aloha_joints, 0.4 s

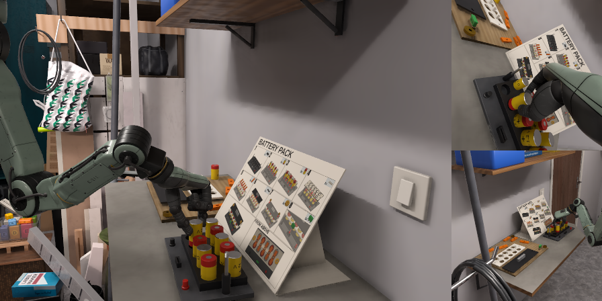R joints 84 18 105 37 -93 -65, 270 -529 90, 6 -27 -96, 98 -18 12, 15, tips 20 33 148, 20 79 150, 8 54 75, -14 51 68. Torso joints 670. Base. Camera -422 -1006 453, 85 49 -20, 50 -87 2
[1.462, 0.308, 1.837, 0.646, -1.623, -1.143, 0.13, 0.020, 0.033, 0.148, 0.020, 0.079, 0.150, 0.008, 0.054, 0.075, -0.014, 0.051, 0.068, 0.670, 0.000, 0.000, 0.000]

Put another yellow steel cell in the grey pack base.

[1.461, 0.299, 1.823, 0.643, -1.605, -1.156, 0.00, 0.021, 0.045, 0.145, 0.023, 0.068, 0.147, 0.008, 0.054, 0.076, -0.014, 0.051, 0.068, 0.670, 0.000, 0.000, 0.000]
